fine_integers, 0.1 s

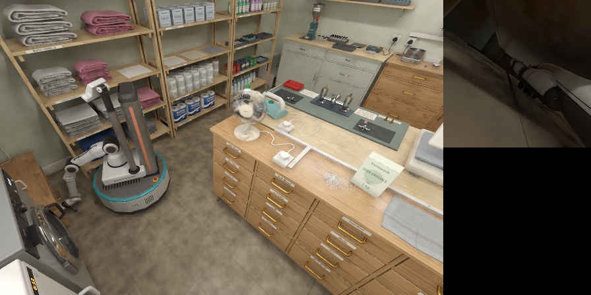R 764 119 -32, 61 30 -73, 66 33 68, 0, tips 91 136 114, 33 114 149, 7 119 157, -19 111 150, -45 98 130. Base. Camera -312 1428 1662, -27 -69 -66, -94 35 2
76377,11935,-3211,13728,22197,8652,0,9097,13620,11368,3281,11431,14918,715,11917,15745,-1916,11147,14995,-4475,9762,12988,0,0,0

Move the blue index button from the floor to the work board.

75397,11407,-3368,13772,22241,8636,0,9087,13544,11451,3227,11391,14917,668,11646,15724,-1920,11154,14989,-4481,9747,12983,-15,-19,1
